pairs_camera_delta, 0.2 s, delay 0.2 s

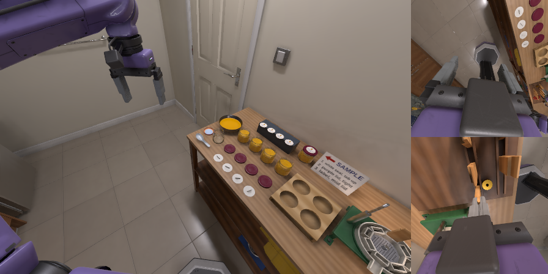R 617 535 331, 0 70 71, -83 40 -40, 5. L -178 -114 432, 0 70 71, 99 8 -8, 94. Base. Camera 708, 0 -70 -71

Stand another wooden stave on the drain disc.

R: position x=+4 y=-84 z=-18 rotation rx=+0.0 ry=-6.0 rz=-6.1 grip=-5 | L: position x=+0 y=+0 z=+0 | base forward=+0 left=+0 turn_left=+0.0
